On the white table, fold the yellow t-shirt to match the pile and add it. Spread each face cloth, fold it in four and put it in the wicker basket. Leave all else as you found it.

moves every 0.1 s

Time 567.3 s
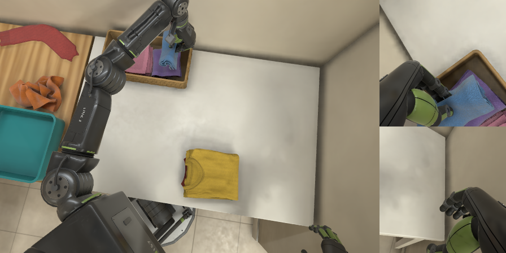C580 R590678195494600503546500589061t515509624i521584625m504585625r488585622l472587610e548650107 L483686365451587508415450514008t513472625i522449626m504450627r488453620l472451610e435643316

hold
L500499498
hold
L500499499
hold
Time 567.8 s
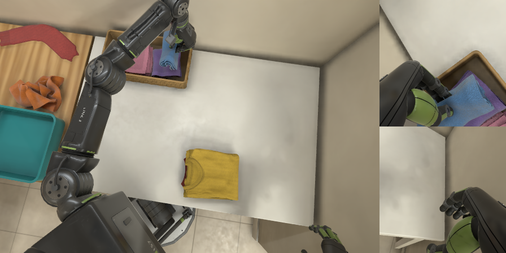C580 R590678195494600503546500589061t515509624i521584625m504585625r488585622l472587610e548650107 L483686365451587508415450514008t513472625i522449626m504450627r488453620l472451610e435643316

hold
hold
hold
hold
hold
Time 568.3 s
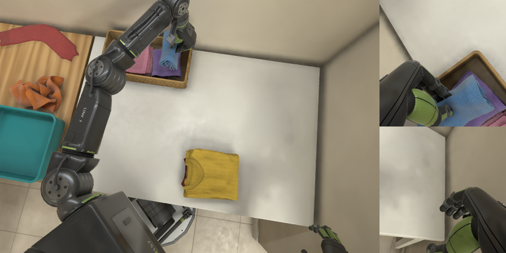C580 R590678195494600503546500589061t515509624i521584625m504585625r488585622l472587610e548650107 L483686365451587508415450514008t513472625i522449626m504450627r488453620l472451610e435643316

hold
hold
hold
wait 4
L500500499
L500501499500500501500
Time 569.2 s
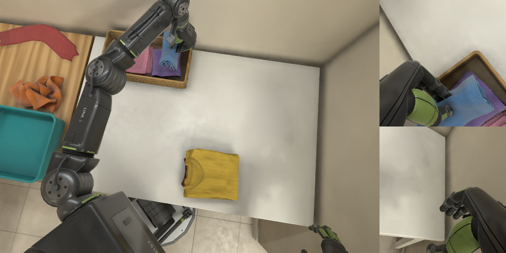C580 R590678195494600503546500589061t515509624i521584625m504585625r488585622l472587610e548650107 L483686365451587508415450514008t513472625i522449626m504450627r488453620l472451610e435643316

L500502499
L501503498500500501500
L501504498500500501500
L501505499500500502500
L501506499
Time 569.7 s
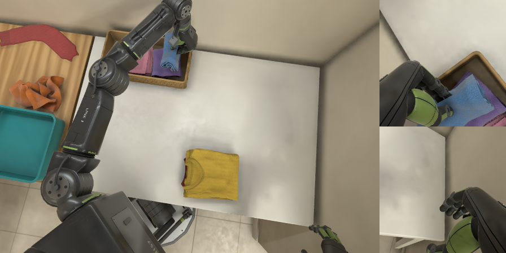C580 R590678195494600503546500589061t515509624i521584625m504585625r488585622l472587610e548650107 L484689365449586508416448514008t513472625i522449626m504450627r488454620l472451610e437644315

L502507499501500501500
L501508499501500501500
L501508499
L500509499500500501500
L499511499
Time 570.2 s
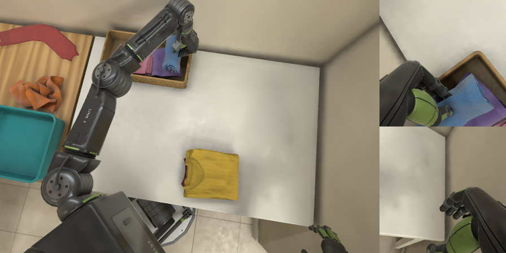C580 R590678195494600503546500589061t515509624i521584625m504585625r488585622l472587610e548650107 L485694365448585509416447514008t513472625i522449626m504450627r488454620l472451610e438646315

L499512499
L499511499
L498510499
L496509500
L493508500501500501500
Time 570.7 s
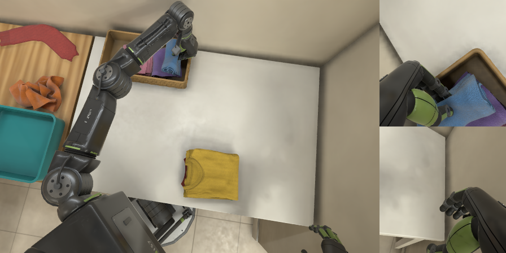C580 R590678195494600503546500589061t515509624i521584625m504585625r488585622l472587610e548650107 L484700365448585509416447514008t513472625i522449626m504450627r488454620l472451610e438649315

L491507500
L488506501500500502500
L487505502
L486504502
L486503501e487499503
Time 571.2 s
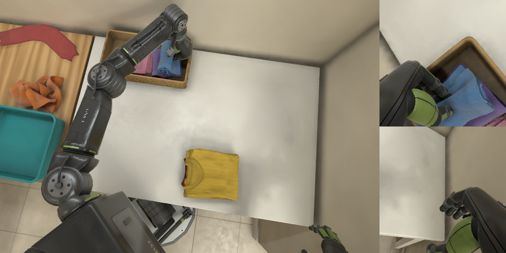C580 R590678195494600503546500589061t515509624i521584625m504585625r488585622l472587610e548650107 L478703366446584509417445514008t513472625i522449626m504450627r488454620l472451610e432652316

L487503501
L489502501
L493502500500500499500
L495502500
L496501500499500497500
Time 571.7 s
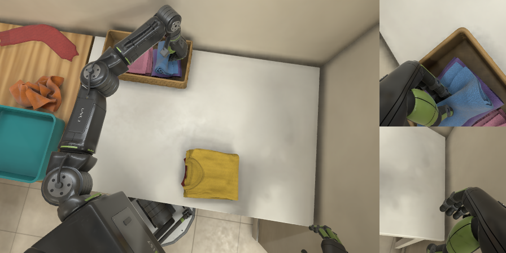C580 R590678195494600503546500589061t515509624i521584625m504585625r488585622l472587610e548650107 L474705366447585509417447514008t513472625i522449626m504450627r488454620l472451610e427652317

L497501500499500495500
L497501500499499494500
L496501500499499493500
L497501499499500493500
L497501500499500492500
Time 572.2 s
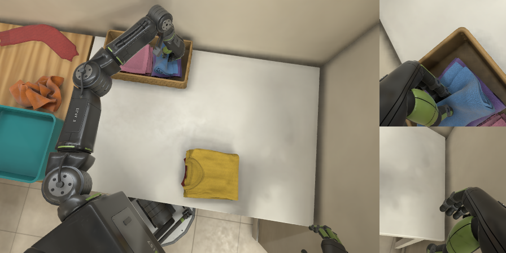C580 R589678195494600503546500589061t515509624i521584625m504585625r488585622l472587610e548650107 L474706366458591507411458515008t513472625i522449626m504449627r488453620l472451610e420654317

L498501500499500492500
L497500500499500493500
L498500499499500493500r501504498
L498500499499500493500
L498500500499500494500
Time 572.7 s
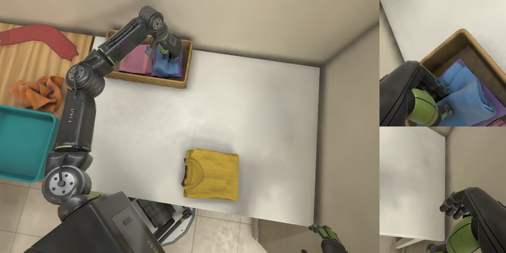C580 R590678195494600503546500589061t515509624i521584625m504585625r488585622l472587610e548650107 L473707367471595505406470516007t513471625i522448626m504449627r488453621l472451610e414655317

L499500500499500494500
L499501499499500494500
L498500499499500493500
L498501500499499493500
L499501500498499493500
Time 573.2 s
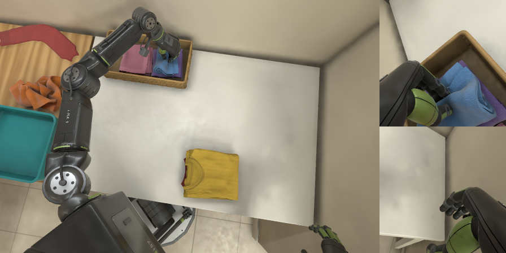C580 R589678195494600503546500589061t515509624i521584625m504585625r488585622l472587610e548650107 L473708367482598503403481516007t513471625i522448626m504448628r488452621l472451610e410657317

L499501500499500494500
L498500499499500494500
L499500499499500494500
L499500499499500494500
L499500499499500495500
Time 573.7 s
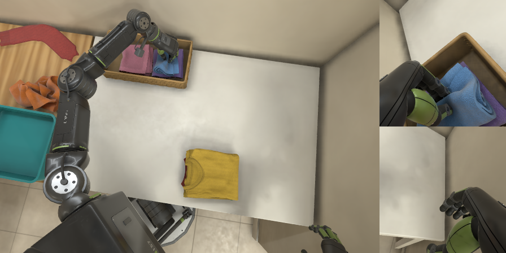C580 R589678195494600503546500589061t515509624i521584625m504585625r488585622l472587610e548650107 L473709366491600501402491516007t513470625i522448626m504448628r488452621l472451610e406658316

L499500500499500496500
L499500500499500496500
L499500499500500496500
L499500499500500496500
hold
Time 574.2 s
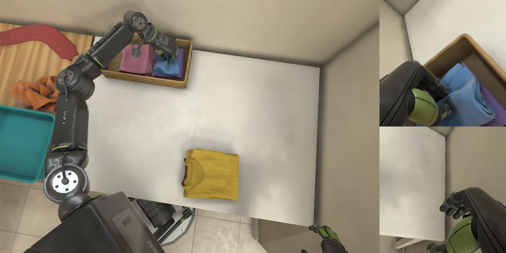C580 R589678195494600503546500589061t515509624i521584625m504585625r488585622l472587610e548650107 L473709366498600500401498517007t513470625i522448626m504448628r488452621l472451610e404659316

L500500500499499498500
L500500500499499498500
L500500499500500498500
hold
hold
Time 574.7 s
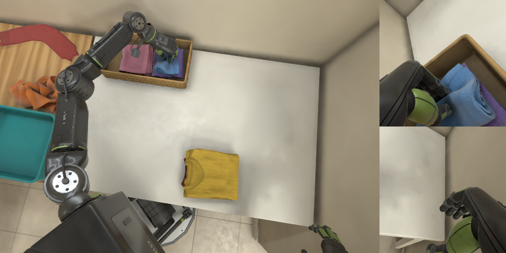C580 R589678195494600503546500589061t515509624i521584625m504585625r488585622l472587610e548650107 L473709366500600500401500517007t513470625i522448626m504448628r488452621l472451610e404660316

Lt509448470i495531482r500504498
L500501500t507459481i497520490m501509492r499497500l499494501
Lt503486495i499497498m500491497r499482502l498484501
L500501499t502510500i499481500m500482498r499477501l500476500
L500502499t502515500i499479499m501480498r501482500l501478499
Lt502517500i498481497m501484498r501489499
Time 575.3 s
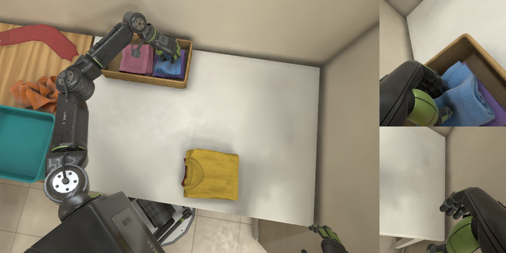C580 R590678195494600503546500589061t515509624i521584625m504585625r488585622l472587610e548650107 L473710367500600500401500516022t514472624i522435626m504434626r487433622l471431611e404660316

L499501499t501512500i498486498m501489499r500493499
L499501499t501508499i499491498
Lt501505500r500498500
L500501499t500490500i501502501m499500501r500501500l500501500
Lt501473496i501512501m499505500
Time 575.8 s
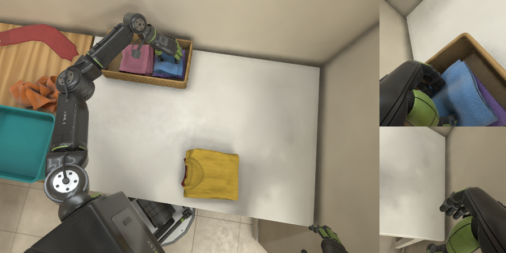C580 R589678195494600503546500589061t515509624i521584625m504585625r488585622l472587610e548650107 L473711366500600500401500516050t516485624i520418624m505421624r487425621l472423610e404660316

Lt503457487i500522498m500510498
Lt504458482i500524495m500512497r500501500l500501500
Lt503476489i500517496m500510498r500504500l500505500
Lt502488496i500513497m500508499r500506500l500506500
Lt501495499i499510499m500506500r500506500l500505500
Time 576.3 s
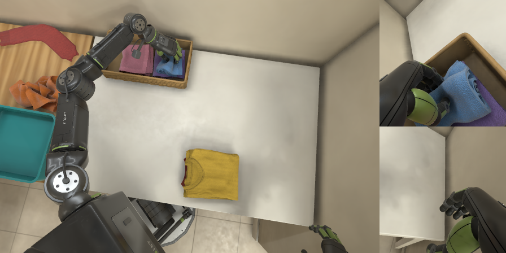C580 R590678195494600503546500589061t515509624i521584625m504585625r488585622l472587610e548650107 L474711366500600500401500516014t516458619i521429624m504429624r487428622l472428610e404660316

Lt500501501i500506499m500504500r500505500l500504500
Lt500503502i500505500r500505500l500503500
Lt500503502i500503500l500503500
Lt499503501i500502500m500501500
Lt499502501r500502500
Lt499502501i500501500
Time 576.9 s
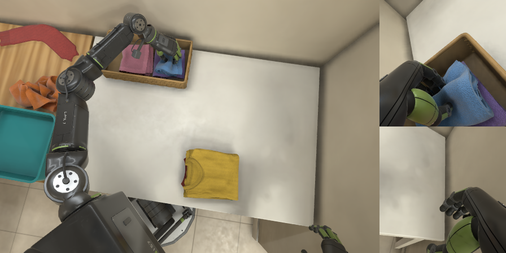C580 R590678195494600503546500589061t515509624i521584625m504585625r488585622l472587610e548650107 L474711366500600500401500516020t516466623i521430625m504431625r487434622l472433610e404660316

hold
Lt499501500
Lt500501500
L498499500t499507501i500496500m500496501r500495500l500495501
L498498500t499519501i500487500m500487501r500486501l500487501
L498498500t500526500i500482500m500481500r500480500l499481500
L498498499t500523500i500484500m500483500r501484500l500482498
